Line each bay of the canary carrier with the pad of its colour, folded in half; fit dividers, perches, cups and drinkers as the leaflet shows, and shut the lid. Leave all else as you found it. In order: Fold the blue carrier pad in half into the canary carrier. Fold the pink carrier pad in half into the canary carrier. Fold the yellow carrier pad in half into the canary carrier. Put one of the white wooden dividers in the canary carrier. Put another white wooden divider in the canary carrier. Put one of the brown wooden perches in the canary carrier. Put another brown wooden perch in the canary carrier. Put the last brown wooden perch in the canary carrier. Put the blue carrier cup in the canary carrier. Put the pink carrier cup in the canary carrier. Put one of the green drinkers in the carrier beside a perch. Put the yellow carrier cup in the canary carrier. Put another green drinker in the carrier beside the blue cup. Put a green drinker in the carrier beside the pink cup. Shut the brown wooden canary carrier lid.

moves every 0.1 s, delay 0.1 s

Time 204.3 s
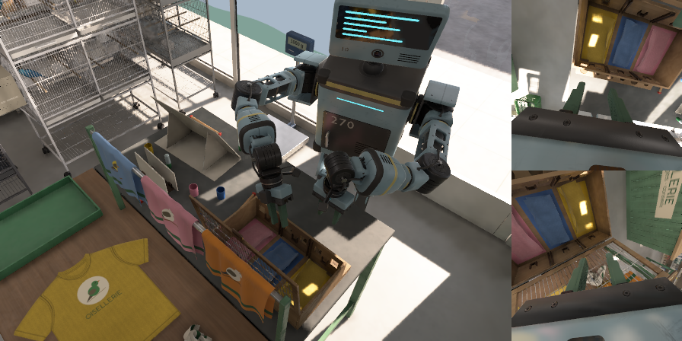C546 R523732414519587454564453439034e495686514 L559732421500600500428500569043e631698437

L500500499e505482500
Le504481501
Le503484501
hold
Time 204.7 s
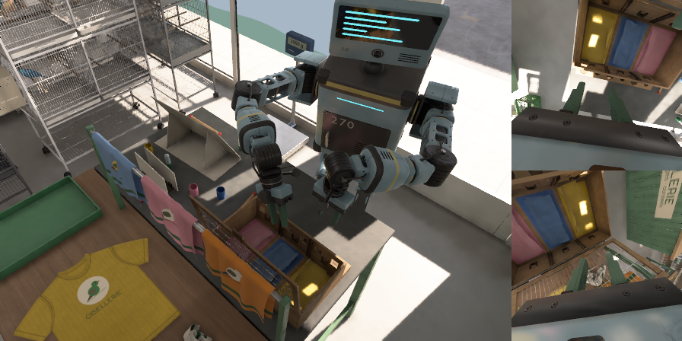C546 R523732414519587454564453439034e495686514 L559732420500600500428500569043e633690437

hold
hold
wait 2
B500499500
B500497499
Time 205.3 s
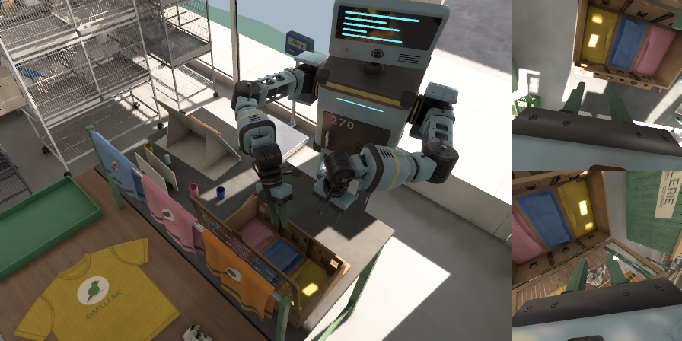C546 R523732414519587454564453439034e494686514 L559731420500600500428500569043e633687437

B500495498
B500492498
B500490497
B500487496
